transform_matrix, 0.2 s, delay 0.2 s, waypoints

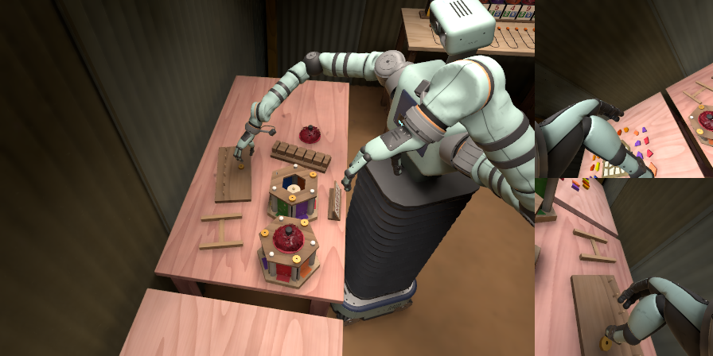R 566 -301 994, 0 1 -100, 93 36 0, 37, tips 12 14 104, 20 64 105, 5 64 105. L 421 342 1529, 0 0 -100, -100 0 0, 81, tips 13 10 103, 18 -89 104, 3 -90 105. Base. Camera 685 683 1987, -13 -64 -76, -97 24 -3
right matrix: -0.363 0.932 -0.003 0.566 0.932 0.363 0.005 -0.301 0.006 -0.001 -1.000 0.994; gripper: 0.037; thumb: 0.012 0.014 0.104; index: 0.020 0.064 0.105; middle: 0.005 0.064 0.105
left matrix: 0.000 -1.000 0.003 0.421 -1.000 0.000 0.000 0.342 0.000 -0.003 -1.000 1.529; gripper: 0.081; thumb: 0.013 0.010 0.103; index: 0.018 -0.089 0.104; middle: 0.003 -0.090 0.105
base: 0.000 0.000 0.000

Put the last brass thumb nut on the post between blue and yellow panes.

right matrix: -0.373 0.928 -0.002 0.587 0.928 0.373 -0.003 -0.349 -0.002 -0.003 -1.000 0.936; thumb: 0.013 0.014 0.104; index: 0.021 0.064 0.105; middle: 0.005 0.065 0.105
left matrix: 0.000 -1.000 -0.001 0.421 -1.000 0.000 0.001 0.343 -0.001 0.001 -1.000 1.529
